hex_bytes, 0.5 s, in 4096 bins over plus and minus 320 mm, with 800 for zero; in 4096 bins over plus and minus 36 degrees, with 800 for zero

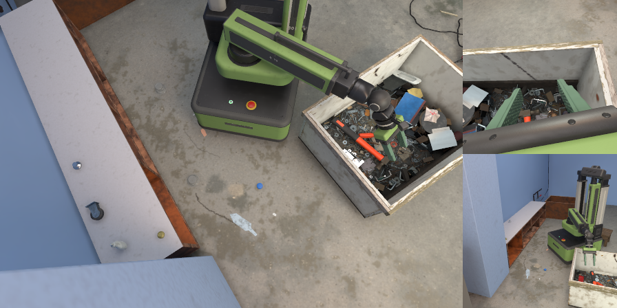R 539 1122 370, 48 75 -46, -69 0 -72, 64. Camera 1499, -9 94 32, 100 9 0

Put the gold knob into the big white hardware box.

82EBC57E55A8892A576BD
